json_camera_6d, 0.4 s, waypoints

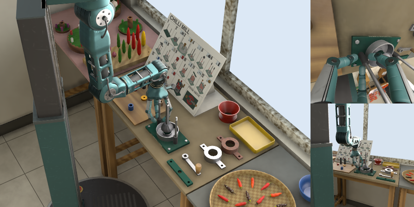R 14 61 2199, 6 95 31, 14 30 -94, 30, tips 0 -22 152, 22 13 153, -20 11 153. Base. Camera 1590, 0 -73 -68
{"arm": {"position": [0.014, 0.061, 2.199], "rotation": [0.988, -0.102, 0.118, 0.144, 0.303, -0.942], "gripper": 0.030, "thumb": [0.000, -0.022, 0.152], "index": [0.022, 0.013, 0.153], "middle": [-0.020, 0.011, 0.153]}, "base": [0.000, 0.000, 0.000]}

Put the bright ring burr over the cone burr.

{"arm": {"position": [0.015, 0.041, 2.180], "rotation": [0.991, -0.087, 0.097, 0.120, 0.322, -0.939], "gripper": 0.027, "thumb": [0.000, -0.022, 0.153], "index": [0.019, 0.011, 0.153], "middle": [-0.019, 0.011, 0.153]}, "base": [0.000, 0.000, 0.000]}
